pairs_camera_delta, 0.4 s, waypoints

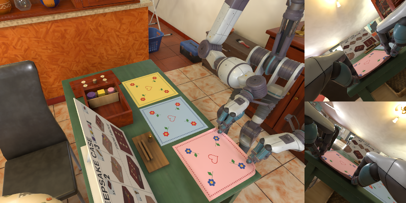R 311 124 860, -42 83 37, -72 -5 -70, 0, tips 21 51 154, 25 67 156, 9 56 79. L 387 228 743, -48 74 47, 82 19 54, 0, tips 21 -49 154, 25 -65 155, 9 -56 78. Base. Camera 695, 0 -74 -67

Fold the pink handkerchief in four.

R: thumb thumb_x=+1 thumb_y=+15 thumb_z=-5 index index_x=+2 index_y=-13 index_z=-4 middle middle_x=+0 middle_y=+0 middle_z=+0 | L: position x=+0 y=+0 z=+0 thumb thumb_x=+1 thumb_y=-12 thumb_z=-4 index index_x=+2 index_y=+11 index_z=-4 middle middle_x=+0 middle_y=+0 middle_z=+0 | base forward=+0 left=+0 turn_left=+0.0
